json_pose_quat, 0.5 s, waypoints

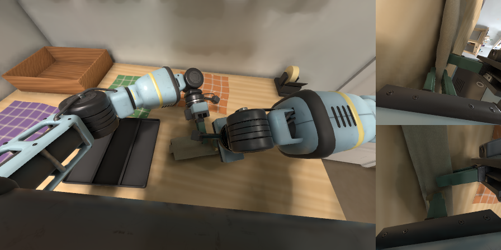R 422 -71 30, 36 10 -93, 89 27 38, 0. L 435 -28 22, -79 -28 -55, -52 -19 83, 15. Base. Head 5 55. Camera 208 6 431, 57 5 -82, 9 -100 0
{"right": {"position": [0.422, -0.071, 0.030], "rotation": [0.117, 0.585, 0.788, 0.153], "gripper": 0.000}, "left": {"position": [0.435, -0.028, 0.022], "rotation": [0.386, 0.720, -0.508, -0.274], "gripper": 0.015}, "base": [0.000, 0.000, 0.000], "head": [0.087, 0.961]}

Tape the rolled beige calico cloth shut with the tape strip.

{"right": {"position": [0.415, -0.074, 0.026], "rotation": [0.090, 0.590, 0.793, 0.118]}, "left": {"position": [0.436, -0.027, 0.022], "rotation": [0.387, 0.719, -0.508, -0.274], "gripper": 0.011}}
